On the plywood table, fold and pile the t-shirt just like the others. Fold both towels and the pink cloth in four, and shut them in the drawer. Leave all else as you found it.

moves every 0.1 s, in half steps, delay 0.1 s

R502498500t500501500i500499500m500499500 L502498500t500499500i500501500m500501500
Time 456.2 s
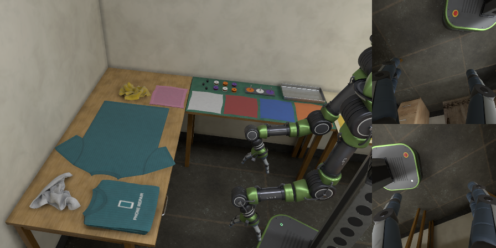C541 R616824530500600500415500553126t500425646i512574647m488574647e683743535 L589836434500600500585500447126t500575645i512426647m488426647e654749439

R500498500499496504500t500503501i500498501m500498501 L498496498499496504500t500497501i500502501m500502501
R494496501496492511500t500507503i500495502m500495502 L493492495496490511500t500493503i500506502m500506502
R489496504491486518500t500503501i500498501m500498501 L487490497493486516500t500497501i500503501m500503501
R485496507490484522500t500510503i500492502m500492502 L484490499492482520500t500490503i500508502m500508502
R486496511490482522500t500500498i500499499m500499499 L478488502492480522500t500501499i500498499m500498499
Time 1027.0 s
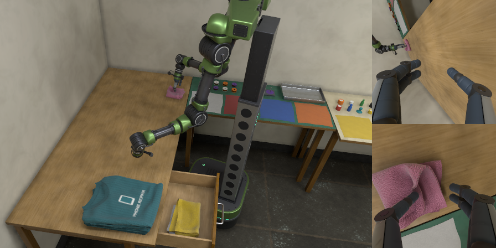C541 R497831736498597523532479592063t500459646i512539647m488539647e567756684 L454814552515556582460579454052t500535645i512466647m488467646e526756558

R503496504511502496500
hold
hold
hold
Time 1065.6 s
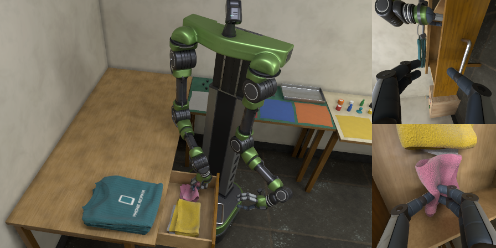C541 R533864515470595504405469510002t500493641i512514646m488512646e505787595 L588840478402517509517598498051t500534645i512467647m488467646e591787539

R515532501497500486500
R513532502499500484500
R509530502497500486500
R506528501497500486500
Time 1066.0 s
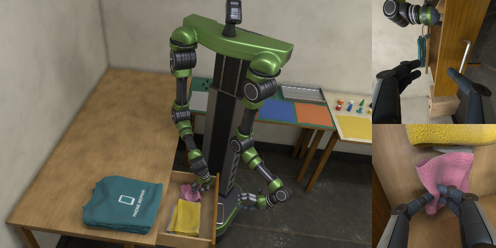C541 R535869515477597503403477510002t500493642i512514646m488511645e505787594 L588840478402517509517598498051t500534645i512467647m488467646e591787539

R504526501498500488500
R502522502498498490500
hold
hold
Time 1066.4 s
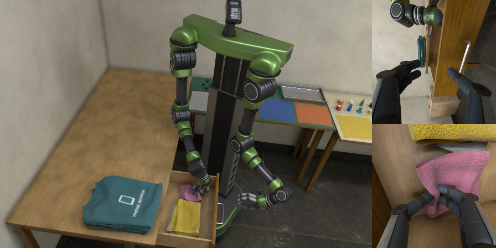C541 R536873515483598502402482510002t500493642i512514646m488511645e505787594 L588840478402517509517598498051t500534645i512467647m488467646e591787539

R500504502500500498500
hold
hold
hold
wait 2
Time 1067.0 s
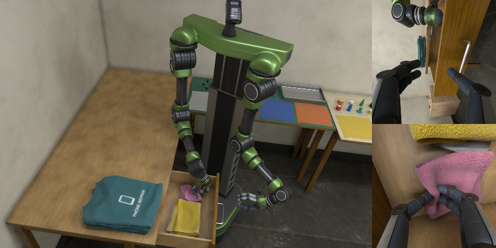C541 R536873515483599502402483510002t500493642i512514646m488511645e505787594 L588840478402517509517598498051t500534645i512467647m488467646e591787539

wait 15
R500500502500500498500t500513494i500484494m500487495
R502500502501500496500t500511495i500486495m500489496
R504498501501500494500t500507497i500490496m500493497
R504498501500500492500t500496501i500498499m500501500
R504498501498500492500t500489503i500503500m500506501
R505498503498500492500t500489503i500504500m500507501
